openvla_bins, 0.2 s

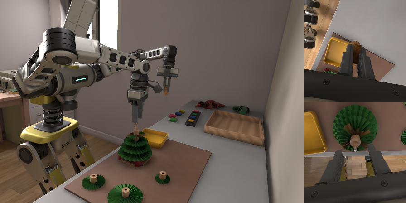R -61 65 793, -7 96 26, -28 23 -93, 46. L 79 -70 1094, -8 96 26, 98 12 -17, 9. Base. Camera 471, 7 -96 -26

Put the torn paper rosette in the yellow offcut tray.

127 136 130 128 128 128 106 128 128 128 128 128 128 19 128 128 128
